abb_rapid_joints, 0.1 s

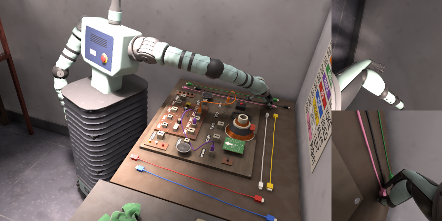R joints 52 82 -71 52 -53 15 100, 559 -690 812, 23 -56 -80, 93 37 1, 13, tips 13 22 104, 12 58 106, 5 37 62. L joints -31 15 -37 52 22 99 100, 53 303 589, 94 1 34, -27 -61 74, 81, tips 13 10 103, 18 -89 104, 3 -90 105. Torso joints 198. Base. Camera -770 -1116 1613, 61 55 -56, 69 -72 4
T_ROB_R: MoveAbsJ [51.6,81.7,-71.4,51.8,-53.0,15.2,100.4], vmax, fine, tool0;
T_ROB_R: g_MoveTo 13.0;
T_ROB_R: Set_thumb [12.8,21.6,104.5];
T_ROB_R: Set_index [12.3,57.7,105.6];
T_ROB_R: Set_middle [5.5,36.8,61.9];
T_ROB_L: MoveAbsJ [-31.2,14.5,-37.5,52.4,22.3,99.1,99.7], vmax, fine, tool0;
T_ROB_L: g_MoveTo 80.6;
T_ROB_L: Set_thumb [12.7,10.4,103.3];
T_ROB_L: Set_index [17.8,-89.1,104.2];
T_ROB_L: Set_middle [3.4,-89.6,105.2];
Set_torso [197.8];
Set_base [0.0,0.0,0.0];

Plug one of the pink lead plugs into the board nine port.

T_ROB_R: MoveAbsJ [51.6,81.5,-71.4,51.4,-53.1,15.5,100.1], vmax, fine, tool0;
T_ROB_R: g_MoveTo 5.6;
T_ROB_R: Set_thumb [12.9,26.6,104.5];
T_ROB_R: Set_index [13.3,51.7,105.6];
T_ROB_R: Set_middle [5.4,36.9,62.0];
T_ROB_L: MoveAbsJ [-31.3,14.5,-37.5,52.6,22.3,99.0,99.6], vmax, fine, tool0;
T_ROB_L: Set_thumb [12.7,10.2,103.3];
T_ROB_L: Set_index [17.8,-89.0,104.3];
T_ROB_L: Set_middle [3.4,-89.4,105.3];
